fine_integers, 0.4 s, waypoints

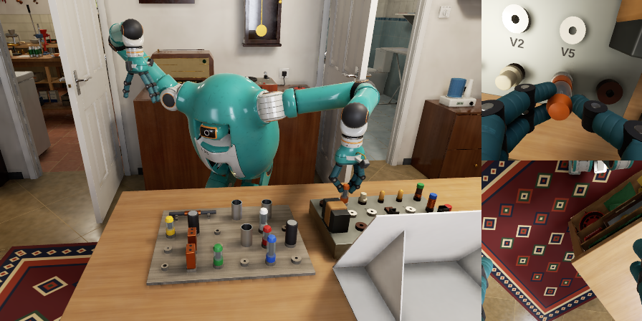R 301 -218 315, 0 0 -100, 0 100 0, 126, tips 0 -75 146, 12 74 147, -12 74 147. L 284 564 111, -4 1 -100, 65 -76 -4, 12, tips 0 15 144, 12 -13 146, -12 -14 146. Base. Camera 1225 681 610, -81 -41 -41, -46 89 0
30115,-21827,31462,9,31405,0,12610,0,-7489,14558,1152,7364,14674,-1151,7364,14674,28367,56423,11091,-29183,-10856,530,1203,0,1549,14423,1151,-1284,14602,-1152,-1445,14650,0,0,0

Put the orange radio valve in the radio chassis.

30100,-21849,31436,8,31406,1,12610,0,-7487,14560,1152,7360,14675,-1151,7360,14675,28367,56423,11691,-29185,-10856,509,1861,0,1973,14474,1152,-1674,14653,-1152,-1826,14698,-2,2,1
